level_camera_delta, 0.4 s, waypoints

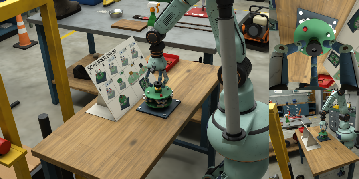R 57 840 1483, 0 100 0, -68 0 73, 51, tips 0 -33 147, 29 17 146, -29 16 147. Base. Camera 975, -3 50 86, 100 7 0

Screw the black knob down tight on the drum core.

R500500500500390499501t500500500i501500501m501500500 B501500500
